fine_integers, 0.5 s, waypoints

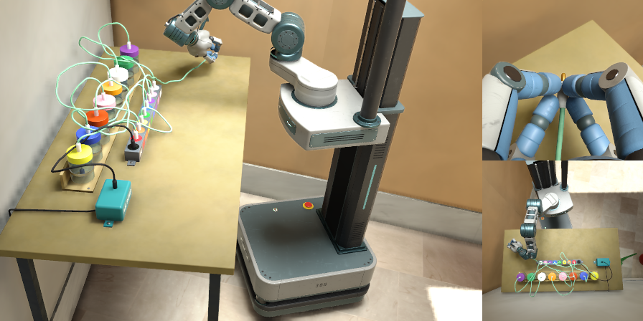R 312 -479 74, -62 -50 -60, -11 82 -57, 15, tips 0 -15 155, 13 0 154, 0 18 156, -18 0 156. Base. Camera 734 1453 1049, -23 -76 -61, -97 24 6
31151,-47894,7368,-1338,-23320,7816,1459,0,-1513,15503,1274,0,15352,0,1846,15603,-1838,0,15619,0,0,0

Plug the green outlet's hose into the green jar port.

34462,-44158,10468,-1825,-24387,7952,8,0,-1538,15517,1234,0,15351,0,1227,15325,-1218,0,15353,-4,2,-2
